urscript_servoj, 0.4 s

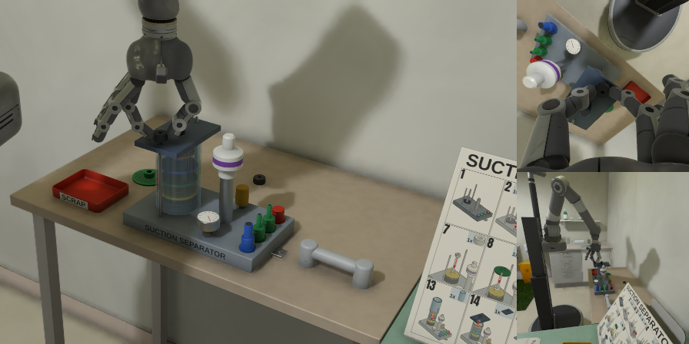R joints 77 34 50 130 -59 41 -111, 395 -217 219, 0 0 -100, -33 94 0, 21, tips 0 -23 175, 30 106 170, 0 20 177, -30 109 170. Torso joints 929. Base. Camera -741 -644 782, 86 18 -47, 24 -97 6
servoj([1.3498, 0.6017, 0.8713, 2.2767, -1.0235, 0.7227, -1.9360])
rq_move(221)
set_thumb([0.000, -0.023, 0.175])
set_index([0.030, 0.106, 0.170])
set_middle([0.000, 0.020, 0.177])
set_ring([-0.030, 0.109, 0.170])
set_torso([0.929])
set_base([0.000, 0.000, 0.0000])

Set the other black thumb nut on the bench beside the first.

servoj([1.4088, 0.5996, 0.9494, 2.2667, -1.0303, 0.7837, -2.1397])
rq_move(245)
set_thumb([0.000, -0.018, 0.173])
set_index([0.030, 0.098, 0.175])
set_middle([0.000, 0.010, 0.173])
set_ring([-0.030, 0.104, 0.172])
set_base([0.000, 0.000, -0.0001])
